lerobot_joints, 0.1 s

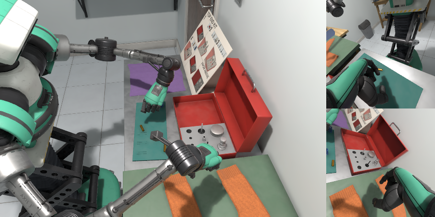R joints 55 47 -27 91 73 -80 -17, 582 -260 167, 0 3 -100, 77 64 2, 28, tips 15 17 124, 15 77 126, 6 44 74, -10 41 65, -22 40 58. L joints 70 30 -63 77 98 -106 -73, 453 126 71, -17 24 -96, 58 81 10, 18, tips 17 -24 107, 17 -70 108, 6 -44 74, -10 -40 66, -21 -39 60. Torso joints 235. Base. Camera 448 -660 836, 6 71 -70, 99 -12 -3
{"right_j1.pos": 55.2, "right_j2.pos": 47.4, "right_j3.pos": -27.2, "right_j4.pos": 90.8, "right_j5.pos": 72.5, "right_j6.pos": -79.7, "right_j7.pos": -16.7, "right_grip.pos": 29, "right_thumb_x.pos": 14.7, "right_thumb_y.pos": 17.0, "right_thumb_z.pos": 124.5, "right_index_x.pos": 14.7, "right_index_y.pos": 76.6, "right_index_z.pos": 125.8, "right_middle_x.pos": 6.4, "right_middle_y.pos": 43.9, "right_middle_z.pos": 74.0, "right_ring_x.pos": -9.6, "right_ring_y.pos": 41.0, "right_ring_z.pos": 65.1, "right_little_x.pos": -21.9, "right_little_y.pos": 39.7, "right_little_z.pos": 58.3, "left_j1.pos": 70.1, "left_j2.pos": 30.2, "left_j3.pos": -62.5, "left_j4.pos": 77.4, "left_j5.pos": 98.0, "left_j6.pos": -105.7, "left_j7.pos": -72.6, "left_grip.pos": 19, "left_thumb_x.pos": 16.9, "left_thumb_y.pos": -23.9, "left_thumb_z.pos": 106.6, "left_index_x.pos": 17.0, "left_index_y.pos": -70.3, "left_index_z.pos": 107.6, "left_middle_x.pos": 6.5, "left_middle_y.pos": -43.7, "left_middle_z.pos": 74.2, "left_ring_x.pos": -9.8, "left_ring_y.pos": -40.0, "left_ring_z.pos": 66.2, "left_little_x.pos": -21.1, "left_little_y.pos": -39.1, "left_little_z.pos": 59.5, "t1.pos": 234.8, "forward.pos": 0.0, "left.pos": 0.0, "turn_left.pos": 0.0}

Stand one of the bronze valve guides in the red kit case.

{"right_j1.pos": 50.7, "right_j2.pos": 55.2, "right_j3.pos": -22.3, "right_j4.pos": 95.9, "right_j5.pos": 74.4, "right_j6.pos": -79.9, "right_j7.pos": -12.7, "right_grip.pos": 29, "right_thumb_x.pos": 14.8, "right_thumb_y.pos": 17.0, "right_thumb_z.pos": 124.5, "right_index_x.pos": 14.6, "right_index_y.pos": 76.5, "right_index_z.pos": 125.8, "right_middle_x.pos": 6.4, "right_middle_y.pos": 44.0, "right_middle_z.pos": 74.3, "right_ring_x.pos": -9.6, "right_ring_y.pos": 40.0, "right_ring_z.pos": 65.8, "right_little_x.pos": -20.9, "right_little_y.pos": 39.7, "right_little_z.pos": 59.2, "left_j1.pos": 75.7, "left_j2.pos": 23.6, "left_j3.pos": -75.0, "left_j4.pos": 71.8, "left_j5.pos": 102.7, "left_j6.pos": -107.0, "left_j7.pos": -82.8, "left_grip.pos": 19, "left_thumb_x.pos": 16.6, "left_thumb_y.pos": -23.5, "left_thumb_z.pos": 106.1, "left_index_x.pos": 16.9, "left_index_y.pos": -70.6, "left_index_z.pos": 107.7, "left_middle_x.pos": 6.6, "left_middle_y.pos": -43.7, "left_middle_z.pos": 74.2, "left_ring_x.pos": -9.9, "left_ring_y.pos": -39.7, "left_ring_z.pos": 66.5, "left_little_x.pos": -21.0, "left_little_y.pos": -38.6, "left_little_z.pos": 60.0, "t1.pos": 234.6, "forward.pos": 0.0, "left.pos": 0.0, "turn_left.pos": 0.0}
